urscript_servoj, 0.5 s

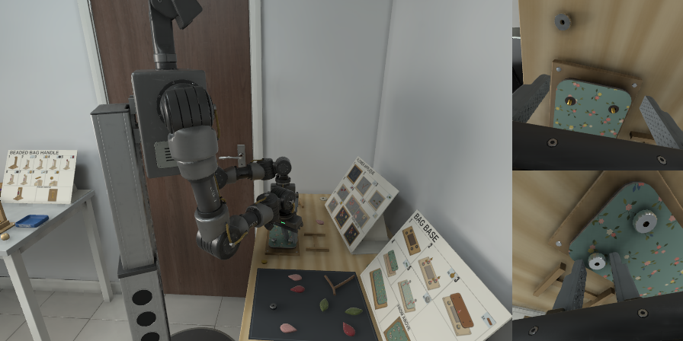R joints 5 -3 -31 92 5 -81 -4, 446 -35 48, 25 15 -96, -51 86 0, 30. L joints 16 -7 1 83 -21 -101 -93, 503 171 66, -3 -6 -100, 91 -42 0, 110. Torso joints 924. Base. Camera -8 -965 714, 30 89 -34, 94 -33 -2
servoj([0.0788, -0.0583, -0.5464, 1.6107, 0.0856, -1.4147, -0.0746]) # right
rq_move(186) # right
servoj([0.2786, -0.1244, 0.0165, 1.4402, -0.3623, -1.7560, -1.6224]) # left
rq_move(0) # left
set_torso([0.924])
set_base([0.000, 0.000, 0.0000])

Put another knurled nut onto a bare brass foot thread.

servoj([0.0174, 0.0226, -0.5739, 1.7967, 0.1103, -1.4552, -0.0461]) # right
servoj([0.2765, -0.1250, 0.0133, 1.4452, -0.3620, -1.7583, -1.6199]) # left
set_base([0.000, 0.000, 0.0001])
